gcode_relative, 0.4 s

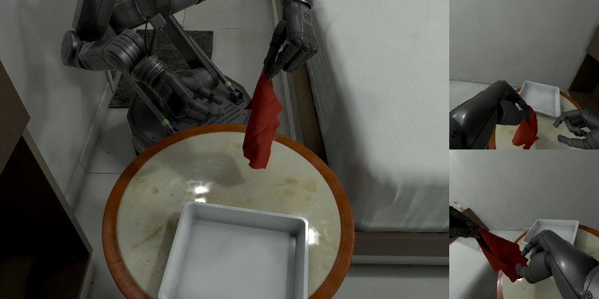R 487 -298 740, 47 73 -49, 82 -56 -5, 7, tips 15 31 123, 16 63 124, 7 43 74, -10 40 65, -21 39 59. L 557 -226 829, -15 -56 -81, -95 31 -4, 0, tips 16 -40 125, 16 -53 126, 6 -45 63, -10 -43 56, -22 -42 51. Camera 931 -711 1274, -48 47 -74, 69 72 0

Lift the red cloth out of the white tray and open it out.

T1 G91 G1 X10.2 Y36.6 Z-9.3 A4.4 B-1.3 C-3.7 S0.0
T1 M100 (thumb) 0.6 6.5 -1.7
T1 M100 (index) 1.8 -7.0 -1.5
T1 M100 (middle) 0.0 0.0 -2.4
T1 M100 (ring) 0.0 -0.1 -1.9
T1 M100 (little) 0.8 0.5 -1.7
